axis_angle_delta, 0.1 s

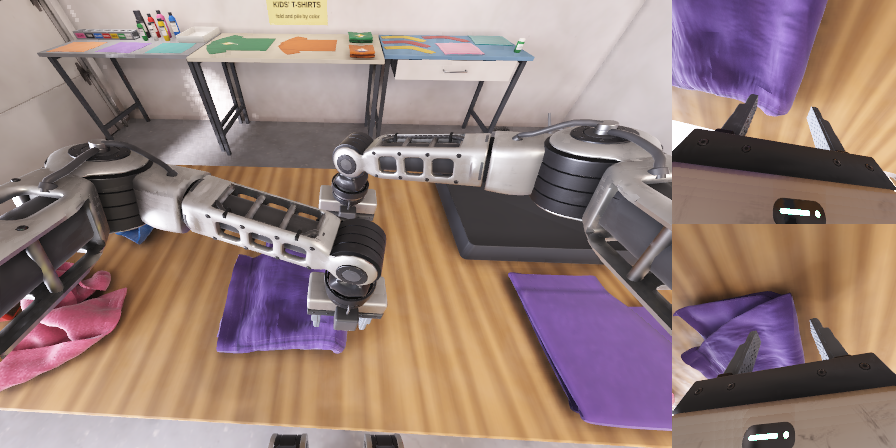R 489 -13 74, 1 9 -100, -3 -100 -9, 70. L 288 -7 74, 0 9 -100, -3 -100 -9, 70. Base. Head 0 48. Camera 119 0 519, 67 0 -74, 0 -100 0

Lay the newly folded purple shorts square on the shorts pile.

right position: 0.0 0.1 -0.6; rotation: 0.02 -0.03 -1.00 0.5
left position: 0.1 0.0 -0.6
base: 0.0 0.0 0.0
